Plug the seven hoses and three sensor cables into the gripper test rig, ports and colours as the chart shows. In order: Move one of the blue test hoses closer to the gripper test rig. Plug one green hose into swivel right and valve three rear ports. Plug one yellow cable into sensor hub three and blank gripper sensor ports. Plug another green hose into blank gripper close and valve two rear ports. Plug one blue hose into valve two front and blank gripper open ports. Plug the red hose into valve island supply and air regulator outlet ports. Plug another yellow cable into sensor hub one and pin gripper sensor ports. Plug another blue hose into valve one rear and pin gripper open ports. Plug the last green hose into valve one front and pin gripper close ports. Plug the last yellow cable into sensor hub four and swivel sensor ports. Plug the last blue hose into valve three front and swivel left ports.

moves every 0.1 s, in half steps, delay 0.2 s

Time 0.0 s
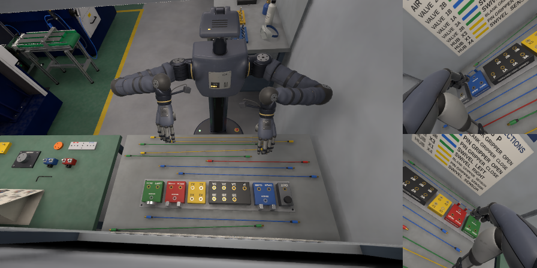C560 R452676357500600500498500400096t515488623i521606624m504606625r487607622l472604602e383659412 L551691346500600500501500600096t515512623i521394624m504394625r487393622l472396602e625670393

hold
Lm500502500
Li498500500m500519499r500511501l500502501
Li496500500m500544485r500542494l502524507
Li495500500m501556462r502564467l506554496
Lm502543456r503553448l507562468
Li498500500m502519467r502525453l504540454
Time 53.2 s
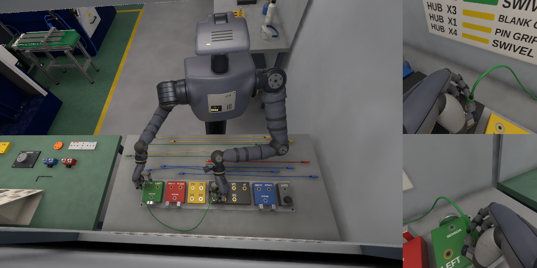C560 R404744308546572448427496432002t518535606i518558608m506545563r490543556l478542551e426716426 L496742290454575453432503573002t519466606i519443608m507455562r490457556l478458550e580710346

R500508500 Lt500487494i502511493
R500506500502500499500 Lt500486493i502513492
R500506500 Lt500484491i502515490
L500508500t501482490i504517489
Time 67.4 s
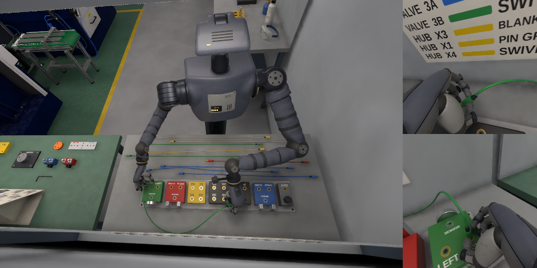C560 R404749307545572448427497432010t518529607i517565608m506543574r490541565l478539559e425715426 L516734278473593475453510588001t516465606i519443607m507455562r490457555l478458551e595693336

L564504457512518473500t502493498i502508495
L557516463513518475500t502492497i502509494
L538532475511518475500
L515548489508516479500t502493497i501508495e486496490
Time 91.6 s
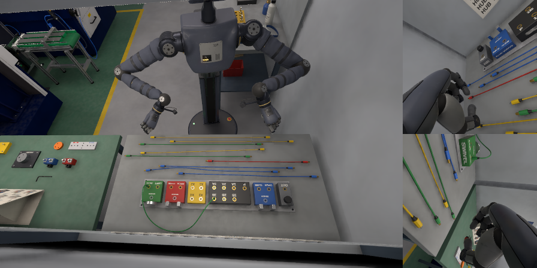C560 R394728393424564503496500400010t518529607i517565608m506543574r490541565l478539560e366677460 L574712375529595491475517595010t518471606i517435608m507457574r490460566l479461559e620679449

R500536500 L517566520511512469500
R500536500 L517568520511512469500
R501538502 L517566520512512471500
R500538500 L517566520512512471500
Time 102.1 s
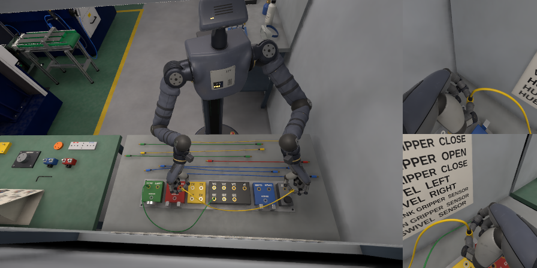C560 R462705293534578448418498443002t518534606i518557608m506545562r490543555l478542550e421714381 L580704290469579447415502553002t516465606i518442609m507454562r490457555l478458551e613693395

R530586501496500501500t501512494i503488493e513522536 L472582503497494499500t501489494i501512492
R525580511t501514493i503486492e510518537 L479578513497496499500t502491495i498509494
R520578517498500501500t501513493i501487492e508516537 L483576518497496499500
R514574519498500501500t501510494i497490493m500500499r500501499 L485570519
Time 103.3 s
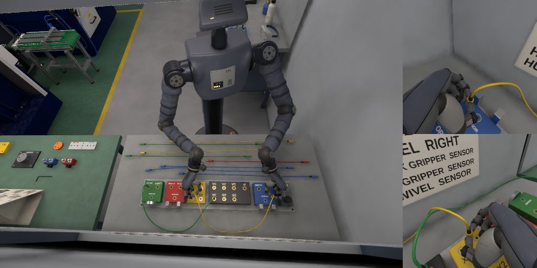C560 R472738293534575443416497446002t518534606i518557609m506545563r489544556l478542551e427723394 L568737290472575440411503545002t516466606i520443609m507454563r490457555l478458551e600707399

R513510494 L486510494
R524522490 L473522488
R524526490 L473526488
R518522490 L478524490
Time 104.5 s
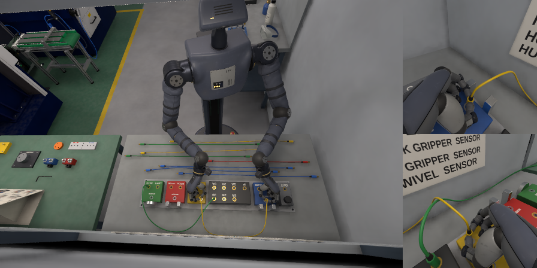C560 R478746290534575443416497446002t518534606i518557609m506545563r489544556l478542551e433724394 L562745287472575440411503545002t516466606i520443608m507454563r490457555l478458551e594709397

Rt500511494i502489493l501500500 Lt502486492i501514491
Rt501513494i503487492 Lt502484491i501515490
Rt500515492i503486490 Lt502482490i501517488
Rt501516491i504484489 Lt503480489i503519487
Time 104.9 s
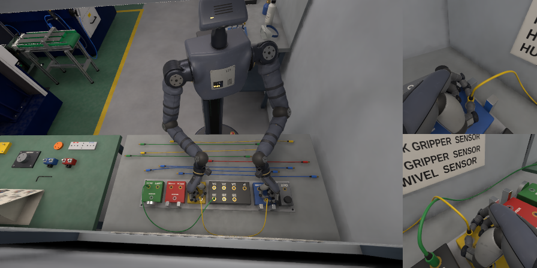C560 R478747290534575443416497446002t519534606i518557608m506545563r489544556l478542551e433724394 L562746287472575440411503545002t518466606i521443608m507454563r490457555l478458551e594709398

R500506500t501518490i504482488 Lt502480488
Rt502519489i504482487
Rt501519489
hold
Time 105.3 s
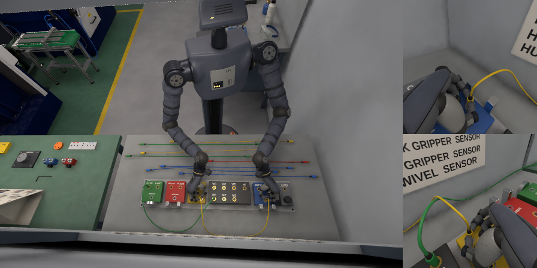C560 R478747290534575443416497446002t519534606i518557608m506545563r490544556l478542551e433724394 L563746287472575440411503545002t519466606i518443608m507454563r490457555l478458551e594709398

Rt502522486i505479484 L498510501t502477485i505521484
R501510497t502524484i505477482 L499514498t503475483i506523482
R501514497 L499520498i506524482
R501516496 L499522498
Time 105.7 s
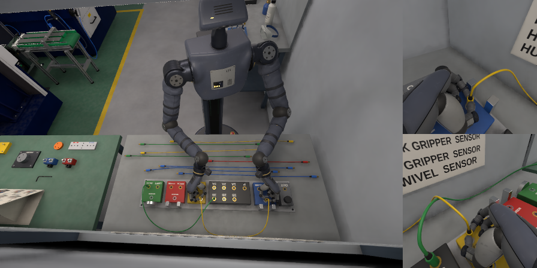C560 R478747290534575443416497446002t519534606i518557608m506545563r490544556l478542551e433724394 L563746287472575440411503545002t519466606i518443608m507454563r490457555l478458551e594709397

R501518496i505477482 L499524498
R501520496e495498497 L499526498
R501522497 L500528500
R503524497 L498532501
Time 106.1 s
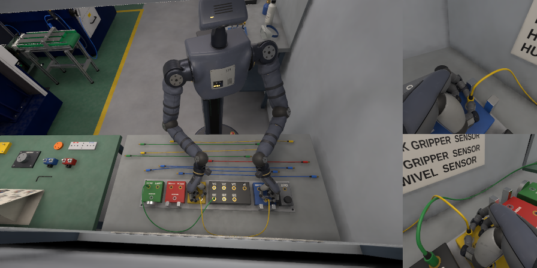C560 R478748290534574443416496446002t520534606i519557608m506545563r490544556l478542551e433724394 L563746287472574439411504545002t519466606i518443608m507454563r490457555l478458551e593710397

R503526497 L497526499
R503522497 L497526499
hold
hold
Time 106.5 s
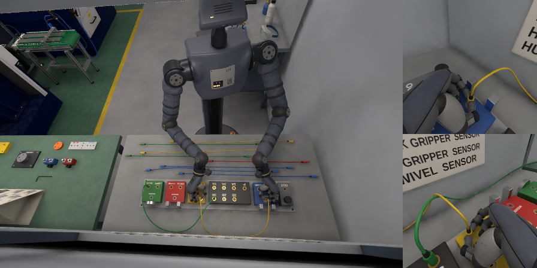C560 R478749290534574442416496446002t520534606i519557608m506545563r490544556l478542551e433724394 L563747287472574439411504545002t520466606i518443608m507454563r490457555l478458551e593710398

R502510499 L497514499
R500500500 L498502501
R500496500 L498496501
R500494500 L498494501
L498492501t501476483i505522482
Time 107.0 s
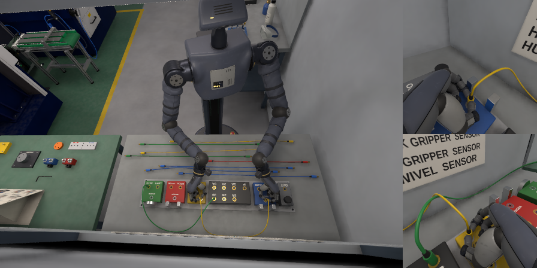C560 R478749290534575443416497446002t520534606i519557608m506545563r490544556l478542551e433724394 L563747287472575440411503545002t520465606i518443608m507454563r490457555l478458551e593710398

R500494500t500519487i504481486m500500499 Lt501480487i505519486m500500499r500499499l500500499
Rt500521486i505479484 Lt500482489i504517488
R501494502t501524484i506477482 Lt501480487i505519486r500499500l501500500
Rt502525483i506476481 L499496503t502477484i506522483
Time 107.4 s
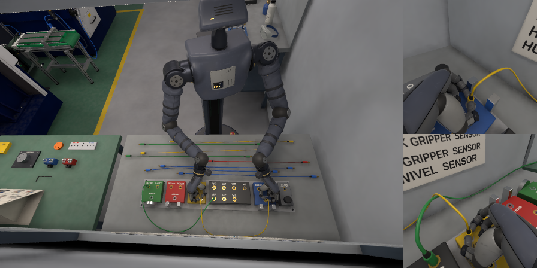C560 R478749290534575444416497446002t519534607i518557608m506545563r490544556l478542551e433724394 L563747287472575441411503545002t520465607i518443609m507454563r490457555l478458551e593710398

R499504503m500500501 L499504503t503474481i506524480r500500501
R498512501t501519487i504481486 L501510502t502480487i505519486
R498510501t500507496i501493496m500499500 L501510502502500499500t500493496i501507496
R500506500503500501500t500499500i500501500m500500499 L500506500t500501500i500499500r500500499l499500500
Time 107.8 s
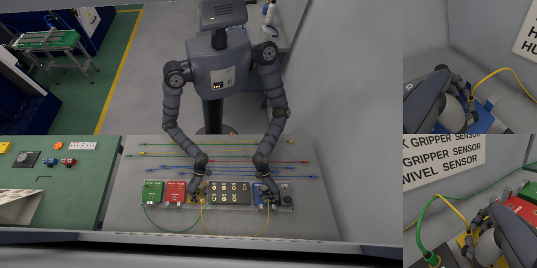C560 R478749290534575443416497446002t518534607i518557609m506545562r490544556l478542551e433724394 L562747287472575440411503545002t519465607i518443609m507454562r490456555l478458550e593710398

R500504500t500498500i500502500 L498504501t500502500i500498500e505496496
R500502500t500496501i500504500 L500500500t500504501i500496500
R497496503t500495500i500504500 L503496503t500505502i500496500l501500500
R495488506t499494500i499506499m500499505r500498504l500498504 L504490507t499506501i499494500m500501505r500503503l501500501
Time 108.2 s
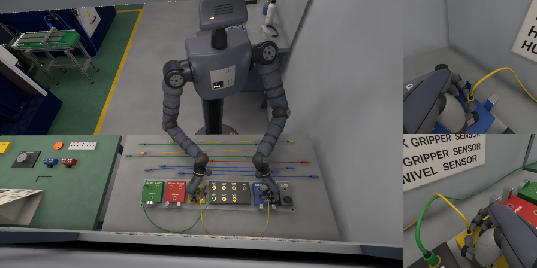C560 R478749290534575443416497446003t518534606i518558609m506545562r490544556l478542551e433724394 L562747287472575440411503546003t519466606i518442609m507454562r490456555l478458551e594710398

R492482513t499498499m500500507r500497506l500499503 L507482515t498502499i499496499m500501506r500502506l501501503
R488474521m500499509r501496505l501498506 L509474522m500502508r500502505l501502505
R484464528t500502500i500501500m500499507r500499505l501500503 L514464531m499501507r500501507l501503506
R480456536i500499500m500499505r500500504l500500503e469494514 L518454536l500501504
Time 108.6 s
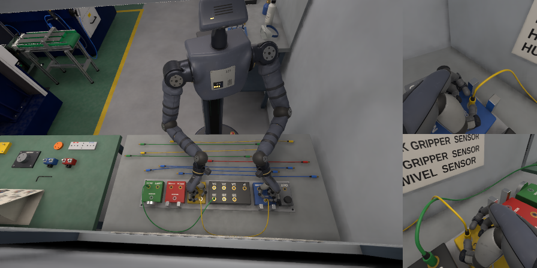C560 R477747292534576444416497446012t518527607i518564608m506545566r490542559l478540553e432724395 L563745289472575441411503545012t518472608i518435608m507455566r490459558l478458552e596709399

R477448539i500499500m500500503l500500502e465490515 L519446540i500501500m500500504r500500504l500500503
R475446546501498502500m500500502r500500502e466490519 L518446545501500497500m500500502r500500502l500500502
R476450562506494511500r500500502e462488520 L511460547507506489500i500501500r500500502l501501502
R474458577512490519500l501500501e455484518 L502476546514514479500
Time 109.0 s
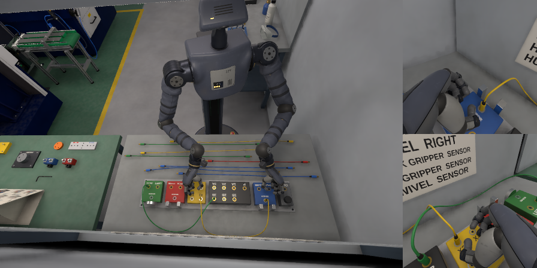C560 R472737299534575444416497446010t518529607i518565608m506544573r490540564l478540557e425723398 L567735297472575441411503545010t517471606i517435608m506457573r490460564l478460557e603709404

R471466581516488524500e453480517 L497480543517516474500
R465472576517486526500e452476515 L496482545516516472500
R458482566517486526500l500499501e446470515 L496482545516516472500
R449492556515486529500e440462517 L496482545517514474500
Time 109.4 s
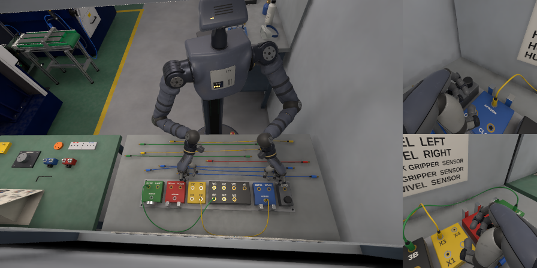C560 R466727315527583451421491440010t518530607i518565608m506543574r490540566l479540559e416719403 L568728307479584449416511553010t517471606i518436608m506457574r490460566l479461559e609706406

R439500545515486529500e433452519 L494484542517514474500
R431508535517488526500e429442522 L494490540517516474500
R425514528517488526500 L489494539519516473500
R424516524517486528500 L486500536517516474500
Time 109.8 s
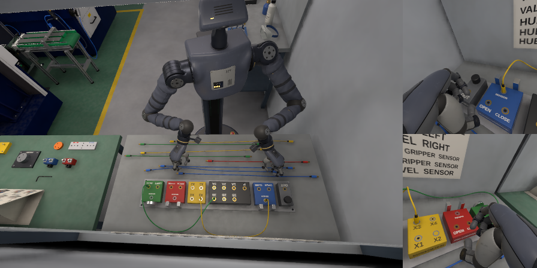C560 R454725328513592464431482430010t518530607i518565608m506543574r490540566l479539560e402711407 L568725318492592462426520564010t517471606i518436608m506457574r490460566l479461559e613702405

R424516524517486528500 L483506533517516474500
R424516524515486527500 L483510531517514474500e493490479
R421518523515486527500 L480514529517514474500
R421518523517488526500 L479516528516516472500
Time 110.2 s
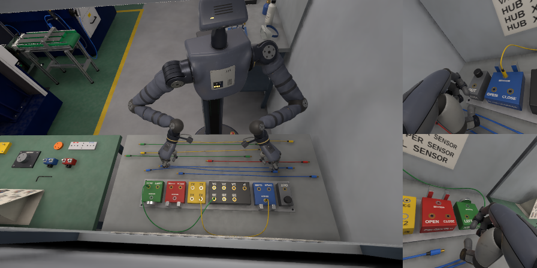C560 R437729335497597477442479421010t518530606i518565608m506543574r490540566l478539560e387695413 L566725326508596474439525575010t517471606i518436608m506457574r490460566l479461559e613700403

R422518525515488527500e467422521 L479516528516516472500
R424518526515486529500e477438528 L479516528517516474500
R424518524515486529500e496478554 L482518529517514474500
R424518524515488527500e512512578 L480518529517514474500
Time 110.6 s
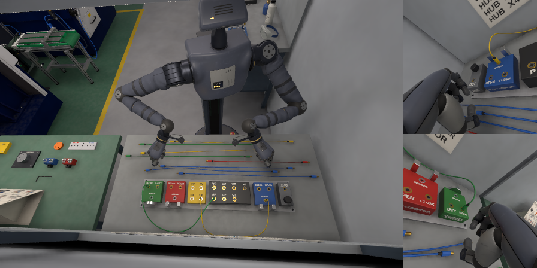C560 R419733340479597487455478413010t518530606i518565608m506543574r490540566l478539560e377676418 L562728333526595484455527585010t517471606i518436608m506457574r490460566l479461559e610699398

R424518526515488527500e522522583 L479516528517516474500e475508487
R426518526515488527500e527522578 L477514526515516474500e453560530
R424518526515486527500e529524571 L480518529517514474500e433596567
R424520526515486527500e532524567 L485520532519514473500e437582566
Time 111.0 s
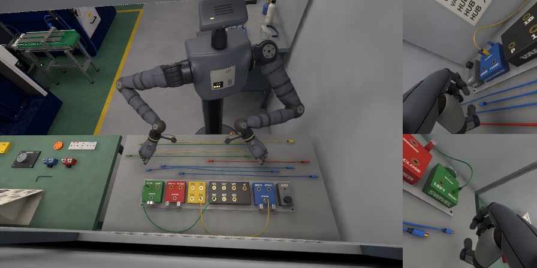C560 R401736346460592495469481407010t518530606i518565608m506543574r490540566l478539560e379675433 L558732340544590491470523593010t517471606i518436608m506457574r490460566l479461559e606699394

R422520527515486527500e534524561 L484522530516514472500e451550545
R422522525515486527500e536526554 L482528529514516472500e464532531
R420524526515486527500e539528549 L481534527514516472500e473522521
R418524526515488527500e541530544 L483540524517516474500e478516516
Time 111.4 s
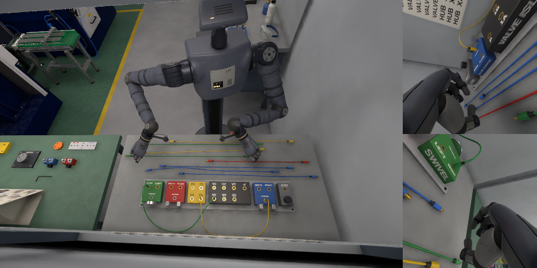C560 R383740352443582500482488402010t518530606i518565608m506543574r490540566l478539560e385680447 L554735347560580497485515598010t517471606i518436608m506457574r490460566l479461559e593716407

R417528529512488525500e543534537 L485550524517516474500e474518525
R419532528511488522500e543536530 L484554522515514474500e471524534
R447522519506494513500e528526516 L490534516510508484500e479516526
R483506507502498506500e510510505 L495512506503504495500
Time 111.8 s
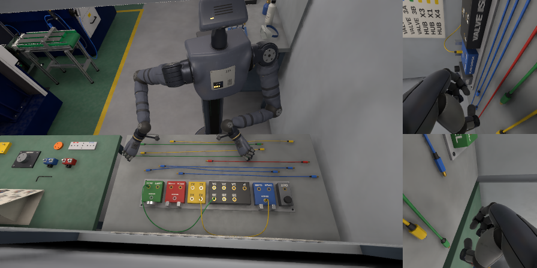C560 R364746358427569502494497400010t518529606i518565608m506543574r490540566l478539560e394687457 L551744352575566498499504600010t517471606i518436608m506457574r490460566l479461559e587720412

Re503502501
hold
R502500499
hold
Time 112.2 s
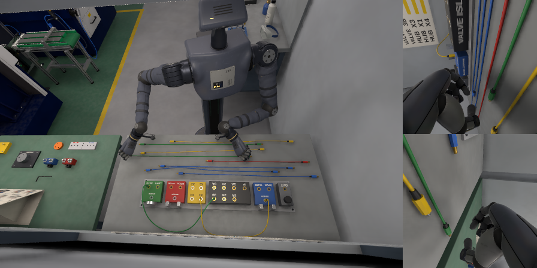C560 R357748360423564502497500400010t518529606i518565608m506543574r490540566l478539560e398690459 L550748354580560497504500600010t517471606i518436608m506457574r490460566l479461559e584723415

hold
R500502500
hold
hold
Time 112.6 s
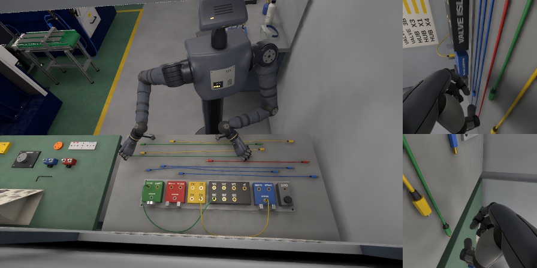C560 R358748360423564502497500400010t518529606i518565608m506543574r490540566l478539560e398690459 L550748354580560497504500600010t517471606i518436608m506457574r490460566l479461559e584723415

hold
R500524500 L500524500e488512523
R500548500 L502548499e484516535
R501550502 L501550502
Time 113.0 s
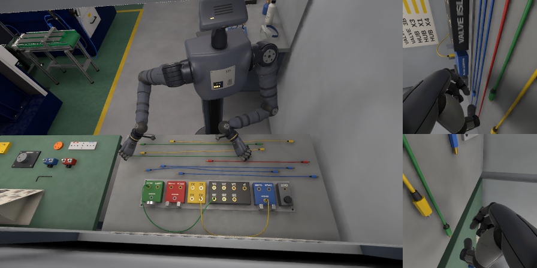C560 R358749360423564502497500400010t518529606i518565608m506543574r490540566l478539560e398690459 L550749354580560497504501600010t517471606i518436608m506457574r490460566l479461559e584723415

R502540499 L500542500
R502530499 L500530500
R500518500 L501520502
R501510502501500497500 L501510502
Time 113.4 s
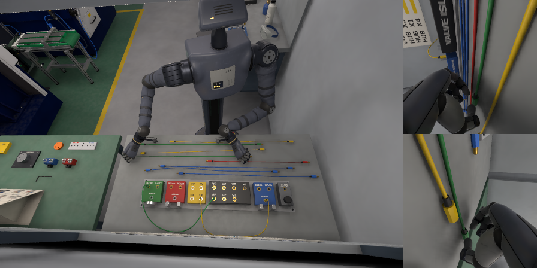C560 R358759360423564502497500400010t518529606i518565608m506543574r490540566l478539560e402696457 L550759354580560497504500600010t517471606i518436608m506457574r490460566l479461559e582725420

hold
R500502500500500500500 L500502500502500499500
Rt500504500i500496500 Lt500496500i500504500
Ri501495500 L500500500t500495500i500505500
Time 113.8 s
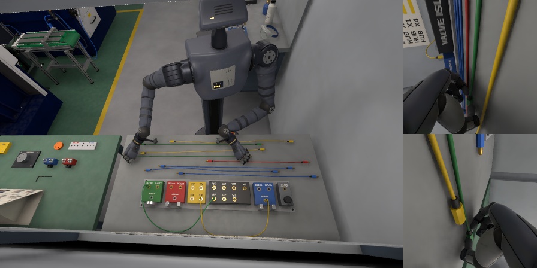C560 R358761360424565503497500400009t517530606i518565608m506543574r490540566l478539560e402697457 L550761354580560497504500600010t517471606i518435608m506457574r490460566l479461559e582725421

Rt501504500
Rt501503500i501495500 Lt500497500i501505500
Ri500495500 Li501506500
R501502502i500495500
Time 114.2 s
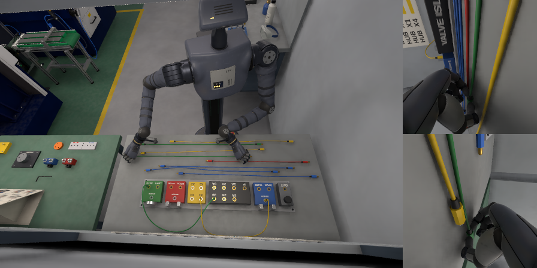C560 R358761360424564502497500400004t517533606i518561608m506543574r490540566l478539560e403698457 L550761354580560497504500600004t517467606i518439608m506457574r490460566l479461559e581725421

Rt500501498i500497498 Lt500502500i500502499
Rt501509495i502490494m500500497r500500497l501501498 Lt501494496i502509495m500500499r500500498l500500499
Rt502516490i503485489 Lt502485492i503515490m500500497r500500497l500500497
Rt503517490i504483489m500500497r500500497l501500497 Lt502480488i504519487l501500497
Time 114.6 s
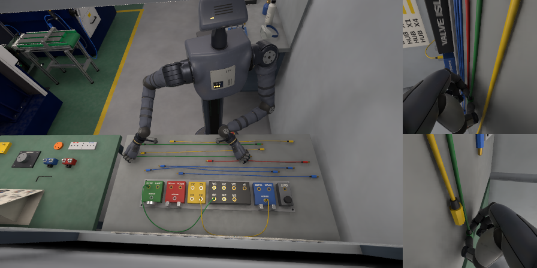C560 R358761360424564502497500400002t517534606i518558608m506543574r490540566l478539560e403698457 L550761354580560497504500600003t517467607i518441609m506457574r490460566l479461559e581725421

Rt503519489i504482488m500500497r500500497l501500498 Lm500500497r500500497
R500504500i503481488m500500497r500500497l500500498 L498504501t502481489i503519487m500500497r500500497l501499498
R500504500t502519489m500500497r500500497l500500498 L500506500m500500497l500500498
Rm500500497r500500497l500500498 Li504520487m500500497r500500497l500500498
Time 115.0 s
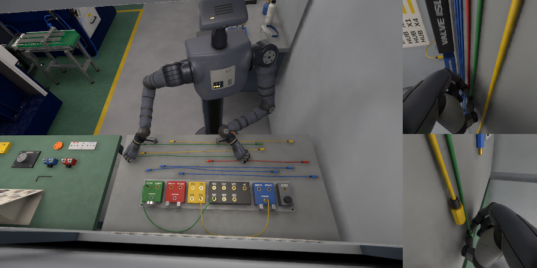C560 R358761360424564502497500400001t518535606i518558608m507544570r490540562l479539556e403698457 L550761354580560497503500600001t517465606i519442608m506457570r490460563l479461556e581725421

Lt503481488m500500497r500500497l500500498
Rm500500497r500501497l500501498
Lm500500497r500499497l500499498
R498502501 L500500500
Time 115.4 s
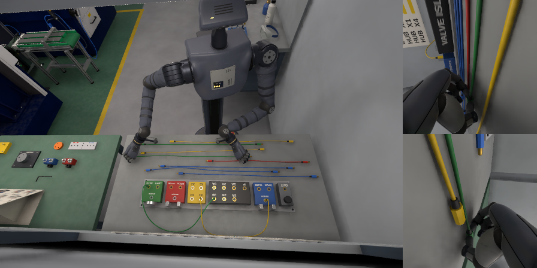C560 R358761360424564502497500400001t518535606i519558608m507544566r490540559l479540554e403698457 L550761354580560497504500600001t517465606i518442609m506457566r491460559l479461554e581725421

R500482500m500501498r500501498l500501498 L498482501
R504458499499502498500 L499460498501498502500t503480488m500499499r499499499l500499499
R522442489495504491500t502515491i503485490m500501498 L503444491497496509500
R540438481491508484500t501511494i502489493m500501498r500501499l500501499 L509438482495494518500
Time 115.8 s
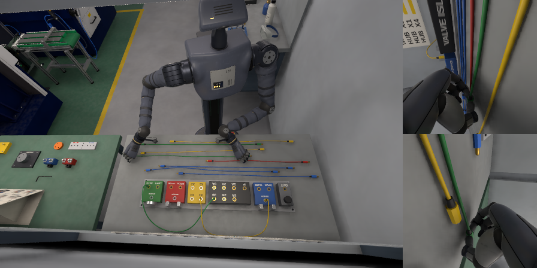C560 R358758360424565503497500400001t518535606i519558608m507544564r490541557l478541552e402697457 L550758354580560497504500600001t518465607i518442609m506457564r491459557l479460552e581725421

R554440472488512476500t501508496i502491495 L514440472493492525500m500499499r500499499l500499499e516490484
R562442465486514471500r499502499 L519442467491490530500
R566444462484514469500e491508480 L521446466489488531500
R566446464484514469500 L519446467489488531500
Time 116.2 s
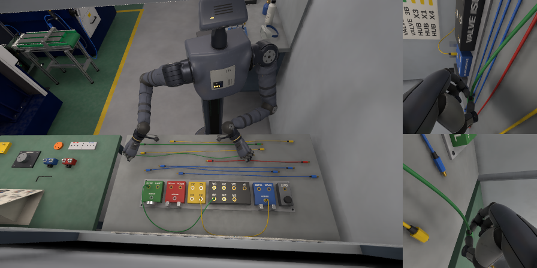C560 R368745355434575502489493401002t518535606i519558608m507545562r490542556l478542551e399693457 L552745349569572498498504600001t518465607i518442609m506455563r490458556l478458551e584724418

R565446467486514471500 L517446467491490532500
R565446467486514471500 L517446467491490532500
R564446465484516469500 L519446467489488531500
R564448465484516469500 L521448468489488531500
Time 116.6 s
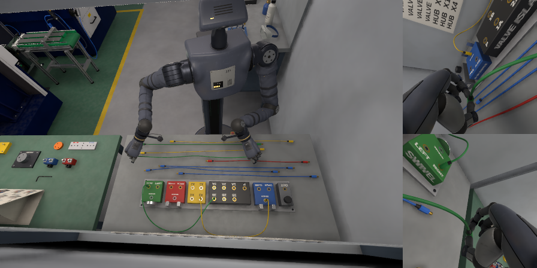C560 R382735348451587499478487403002t518535606i520557608m507545562r490543555l478542551e398697452 L555735343552585498489509599001t518465607i518442609m506455563r490458556l478458551e586723416

R563448467486514469500e502530447 L521448468489490533500
R565448467486514469500e503528442 L519448469489490533500
R570452463484514469500e510532432 L521452466491488530500
R576456461485514471500 L522456464491488530500e511484475
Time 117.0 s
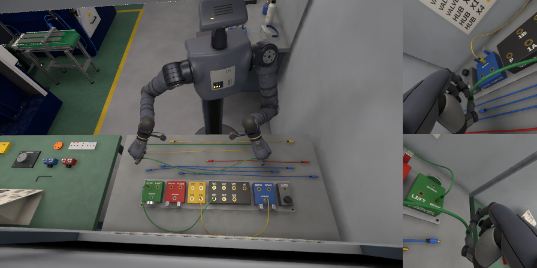C560 R399722340475596492461482409002t518535606i520557608m507545562r490543555l478542551e400704442 L558722334527596493476513596001t518465607i518442609m506455563r490458556l478458551e585722413

R581464459486514471500 L523466461491490530500e526480477
R589470457487512473500 L526472458490490528500e520484483
R594478458488510475500t501509496i500490494m500500501 L526480458491492526500e519488486
R594484458488510476500t502511494i501488492 L525484460491492526500e524486488
